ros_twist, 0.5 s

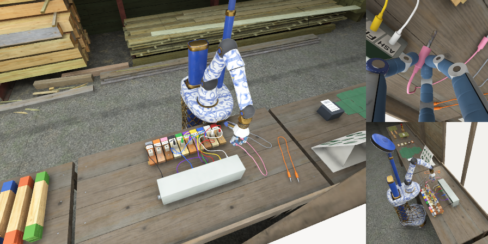R 468 20 142, 8 -5 -100, -21 98 -6, 6, tips 0 -23 146, 7 1 148, -3 1 145. Base. Camera 962 -458 1092, -61 18 -77, 31 95 -3

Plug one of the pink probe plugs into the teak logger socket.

twist: {linear: {x: -0.007, y: -0.065, z: 0.049}, angular: {x: 0.27, y: -0.04, z: -1.07}}
gripper: {position: 0.017}
thumb: {thumb_x: 0.000, thumb_y: 0.011, thumb_z: -0.007}
index: {index_x: -0.013, index_y: -0.007, index_z: -0.015}
middle: {middle_x: 0.012, middle_y: -0.007, middle_z: -0.014}
cmd_vel: {linear: {x: 0.000, y: 0.000}, angular: {z: 0.000}}
